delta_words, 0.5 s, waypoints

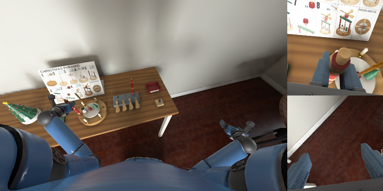R 584 713 260, 38 64 66, 87 0 -50, 94. L -503 643 391, -12 64 76, 99 0 16, 22. Base. Head 3 54. Camera 826, 0 81 58, 100 0 0

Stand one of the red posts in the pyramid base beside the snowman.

R right 0 L down 3 near 1 close 22 B500500500
